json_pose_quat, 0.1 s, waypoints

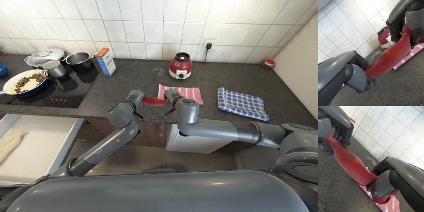R 481 -64 1014, 31 7 -95, 93 18 31, 0, tips 17 42 122, 25 58 124, 6 59 124, -13 54 121. L 484 77 1014, 38 -9 -92, -90 21 -39, 4, tips 17 -38 123, 25 -61 125, 6 -57 123, -13 -54 121. Base. Head -2 55. Camera 122 -2 1490, 57 -2 -82, -3 -100 0
{"right": {"position": [0.481, -0.064, 1.014], "rotation": [0.098, 0.629, 0.761, 0.124], "gripper": 0.000, "thumb": [0.017, 0.042, 0.122], "index": [0.025, 0.058, 0.124], "middle": [0.006, 0.059, 0.124], "ring": [-0.013, 0.054, 0.121]}, "left": {"position": [0.484, 0.077, 1.014], "rotation": [0.122, -0.610, 0.768, -0.154], "gripper": 0.004, "thumb": [0.017, -0.038, 0.123], "index": [0.025, -0.061, 0.125], "middle": [0.006, -0.057, 0.123], "ring": [-0.013, -0.054, 0.121]}, "base": [0.000, 0.000, 0.000], "head": [-0.033, 0.961]}

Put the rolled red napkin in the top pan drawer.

{"right": {"position": [0.481, -0.063, 1.015], "rotation": [0.095, 0.630, 0.762, 0.118], "thumb": [0.019, 0.050, 0.119], "index": [0.024, 0.052, 0.122], "middle": [0.006, 0.055, 0.123]}, "left": {"position": [0.484, 0.077, 1.015], "rotation": [0.119, -0.609, 0.769, -0.152], "gripper": 0.000, "thumb": [0.018, -0.052, 0.118], "index": [0.024, -0.049, 0.122], "middle": [0.006, -0.056, 0.123]}, "base": [0.000, 0.000, 0.060], "head": [-0.022, 0.960]}
